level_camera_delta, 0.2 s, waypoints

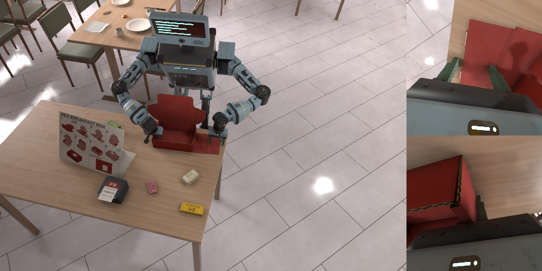R -298 1389 1204, 6 93 37, -99 0 15, 9. L 79 1395 1152, -7 100 1, -99 -7 16, 70. Base. Camera 1410, 0 76 66, 100 0 0

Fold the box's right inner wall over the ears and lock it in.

R499502501501500500491 L498502500500500501501 B500500500
